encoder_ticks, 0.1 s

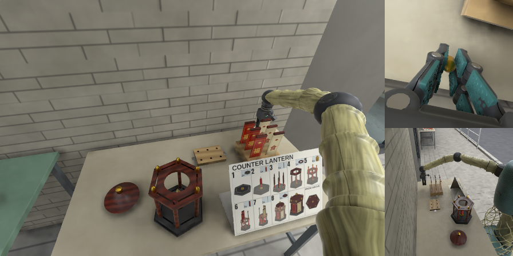R joints 100 45 37 45 -49 -65 -7, 884 -694 73, 0 0 -100, 8 100 0, 13. Torso joints 682. Base. Head -15 37. Camera 134 -24 764, 77 -20 -61, -26 -97 0
3184,2558,2469,2565,1486,1311,1964,13,682,0,0,2048,1877,2474

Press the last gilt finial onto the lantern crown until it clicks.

3244,2574,2469,2611,1456,1279,1994,0,682,0,0,2048,1878,2474
